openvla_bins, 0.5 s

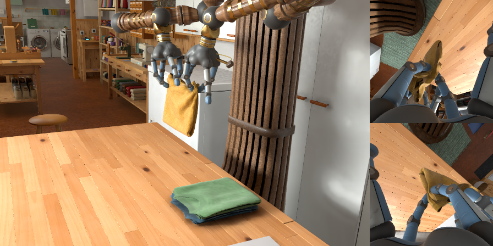R -64 -165 1585, 12 99 10, 29 6 -95, 195, tips 0 -142 158, 12 -1 176, 0 120 173, -12 1 175. L 43 -137 1465, -22 85 47, 25 52 -82, 195, tips 0 151 152, 13 -1 178, 0 -121 173, -10 1 176. Base. Camera 1440, 3 -96 -28

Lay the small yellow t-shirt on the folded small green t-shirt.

128 128 128 128 128 128 255 128 128 128 128 128 128 128 128 128 128 128 128 128 128 128 128 128 128 255 128 128 128 128 128 128 128 128 128 128 128 128 128 130 128
